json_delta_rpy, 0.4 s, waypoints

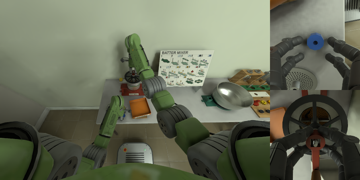R 652 11 269, 0 0 -100, 100 1 0, 7, tips 19 -10 146, 18 13 146, -18 15 146, -18 -13 146. L 385 115 18, -1 0 -100, -98 21 0, 43, tips 18 30 146, 18 -30 147, -18 -29 146, -18 29 146. Base. Head 0 55. Camera 107 1 796, 58 0 -82, 0 -100 0

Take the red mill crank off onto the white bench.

{"right": {"position": {"x": -0.2, "y": -0.3, "z": 33.6}, "rotation": {"roll": -0.1, "pitch": 0.0, "yaw": 0.0}, "grip": 0.00, "thumb": {"thumb_x": -1.0, "thumb_y": 19.7, "thumb_z": -10.5}, "index": {"index_x": 0.0, "index_y": -28.5, "index_z": -15.5}, "middle": {"middle_x": 0.0, "middle_y": -31.5, "middle_z": -16.5}, "ring": {"ring_x": 0.0, "ring_y": 29.6, "ring_z": -16.5}}, "left": {"position": {"x": -0.2, "y": -0.1, "z": 0.0}, "grip": 0.35, "thumb": {"thumb_x": 0.0, "thumb_y": 0.1, "thumb_z": 0.7}, "index": {"index_x": 0.0, "index_y": 0.1, "index_z": 0.1}, "middle": {"middle_x": 0.0, "middle_y": -0.4, "middle_z": 0.1}, "ring": {"ring_x": 0.0, "ring_y": 0.4, "ring_z": 0.1}}, "base": {"forward": 0.0, "left": -0.1, "turn_left": 0.0}, "head": {"pan": 0.1, "tilt": 0.0}}
